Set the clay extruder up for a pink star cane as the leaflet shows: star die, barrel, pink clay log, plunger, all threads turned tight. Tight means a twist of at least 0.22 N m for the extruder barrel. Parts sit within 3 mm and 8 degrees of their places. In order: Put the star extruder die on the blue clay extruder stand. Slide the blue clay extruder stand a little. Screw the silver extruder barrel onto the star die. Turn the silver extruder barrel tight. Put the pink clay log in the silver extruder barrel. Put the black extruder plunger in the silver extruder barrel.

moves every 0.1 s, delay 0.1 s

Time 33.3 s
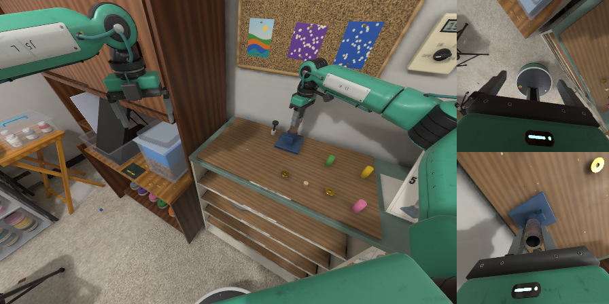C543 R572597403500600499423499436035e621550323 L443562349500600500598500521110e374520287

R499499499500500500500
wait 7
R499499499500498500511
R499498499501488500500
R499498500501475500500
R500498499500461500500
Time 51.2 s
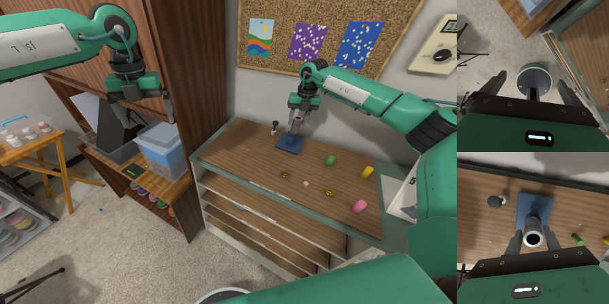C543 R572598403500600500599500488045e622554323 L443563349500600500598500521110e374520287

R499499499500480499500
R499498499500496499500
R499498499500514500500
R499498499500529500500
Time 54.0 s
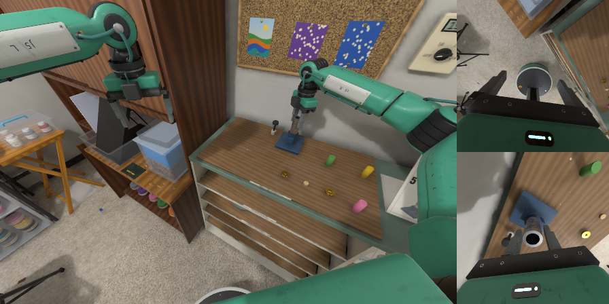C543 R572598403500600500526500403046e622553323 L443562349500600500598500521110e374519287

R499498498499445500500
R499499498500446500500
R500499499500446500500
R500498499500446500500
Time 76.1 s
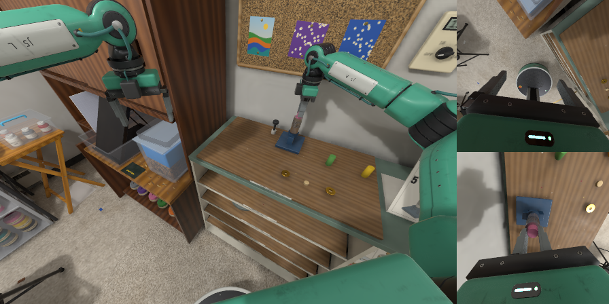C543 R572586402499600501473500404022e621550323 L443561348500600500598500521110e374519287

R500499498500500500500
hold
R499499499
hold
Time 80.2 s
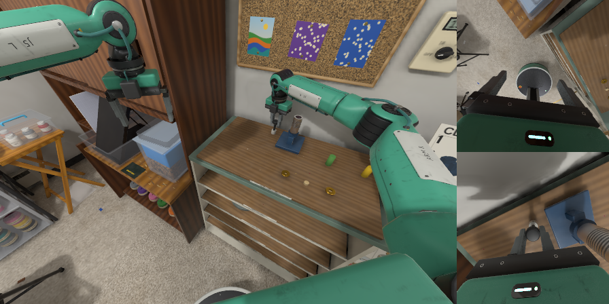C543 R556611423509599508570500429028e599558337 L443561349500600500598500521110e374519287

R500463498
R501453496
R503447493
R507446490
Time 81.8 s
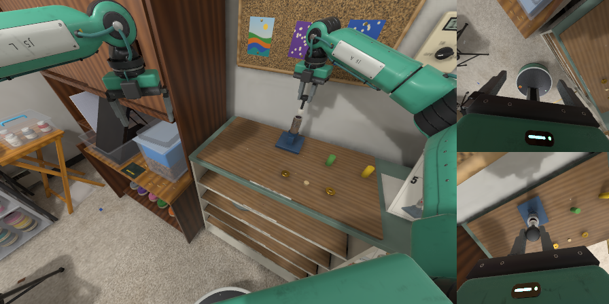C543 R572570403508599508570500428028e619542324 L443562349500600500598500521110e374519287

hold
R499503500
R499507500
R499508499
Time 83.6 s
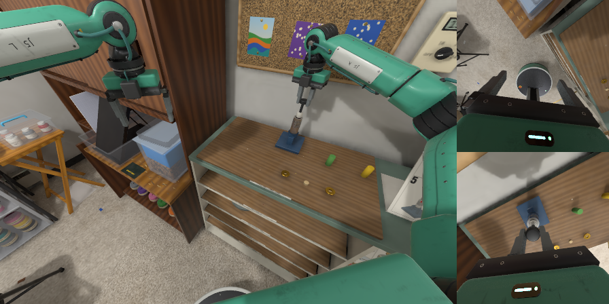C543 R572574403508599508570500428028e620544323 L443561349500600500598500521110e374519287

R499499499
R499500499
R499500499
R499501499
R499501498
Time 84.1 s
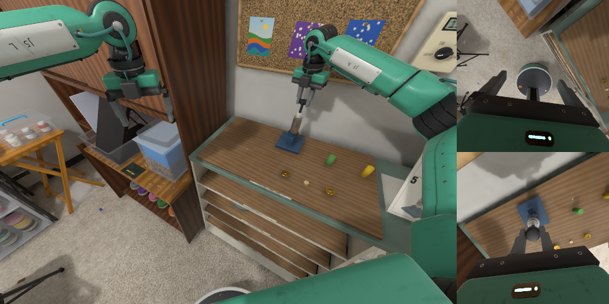C543 R572575403508599508570500428028e620544324 L443561349500600500598500521110e374519287

R500501498
R500503499
R499504499
R499504499
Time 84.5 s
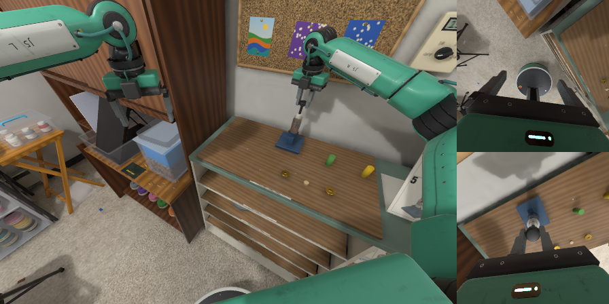C543 R572576403508599508570500428028e620545324 L443561349500600500598500521110e374519287

R499504498
R499504498
R499504498
R499505499
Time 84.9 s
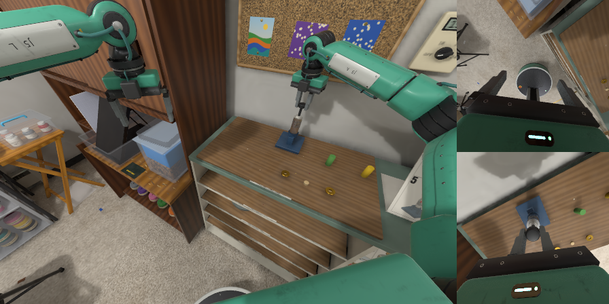C543 R572579403508599508570500428028e620546323 L443561349500600500598500521110e374519287

R499505499
R499504498
R499504498
R499504499
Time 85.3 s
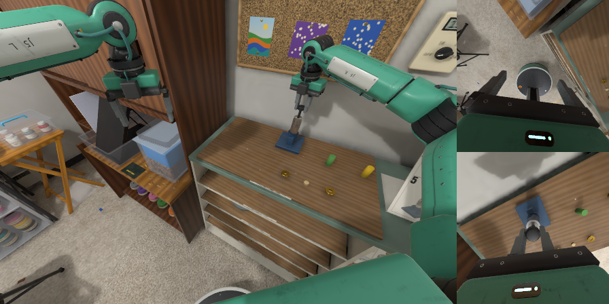C543 R572581403508599508570500428028e621547323 L443561349500600500598500521110e374519287

R499504499
R499503498
R499502498
R499501499
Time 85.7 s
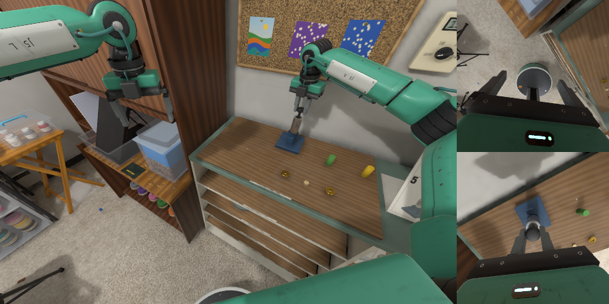C543 R572583403508599508570500428028e621548323 L443561349500600500598500521110e374519287

R499501499
R499502499
R499499499
hold
hold
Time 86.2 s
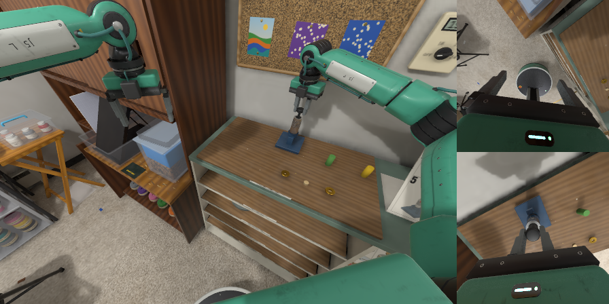C543 R572584403508599508570500428028e621548323 L443561349500600500598500521110e374519287

hold
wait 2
R500499498501500500512
hold
hold
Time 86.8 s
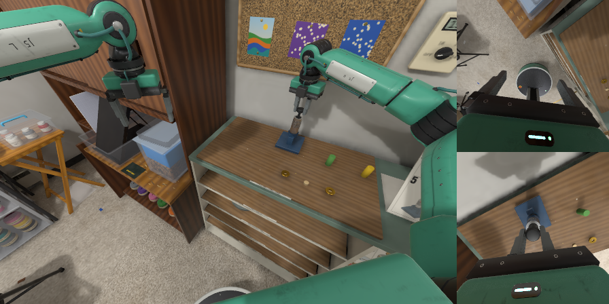C543 R572584403508599508570500428039e621548323 L443561349500600500598500521110e374519287

R499498499
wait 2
R499497499
R500488499
R499478498
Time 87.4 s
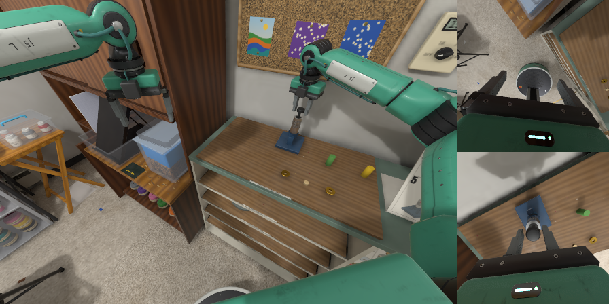C543 R572583403508599509570500428040e621548323 L443561349500600500598500521110e374519287

R496472493
R491470485500500500519
R483475472
R477481461e506485492
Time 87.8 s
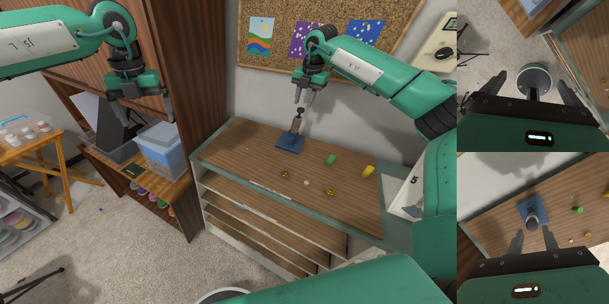C543 R571573400508599509570501428044e621544323 L443561349500600500598500521110e374519287

R476487459e507485491
R479490462e505486492
R483495472e502488495
R488497482e500493498
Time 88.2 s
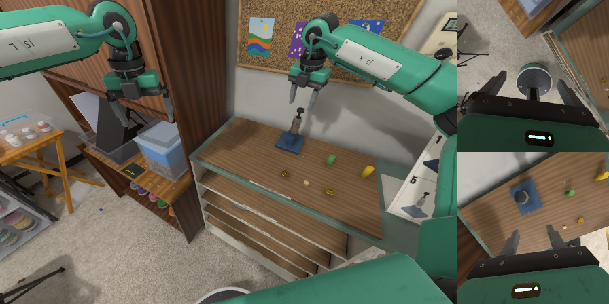C543 R561567384509599509570501428059e624538319 L443561349500600500598500521110e374519287

R494498490e499497500
hold
hold
hold
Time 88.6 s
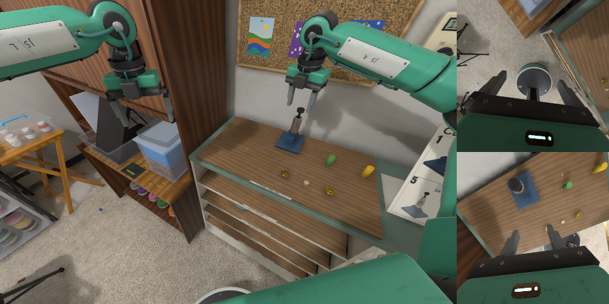C543 R558566379508599509570500428059e625536318 L443562349500600500598500521110e374519287

hold
hold
hold
hold
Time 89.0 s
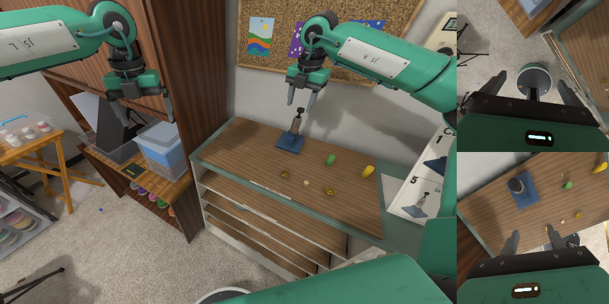C543 R558566379508599508570500428059e625536318 L443561349500600500598500521110e374519287

hold
hold
hold
hold
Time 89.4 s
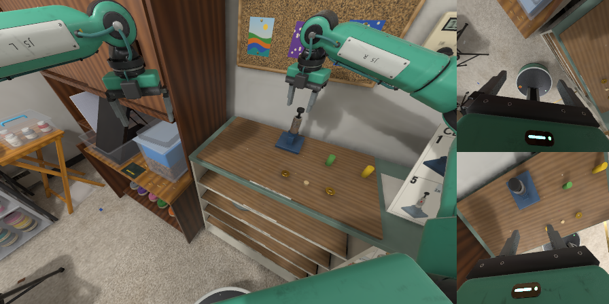C543 R558566379508599508570500428059e625536318 L443561349500600500598500521110e374519287

done
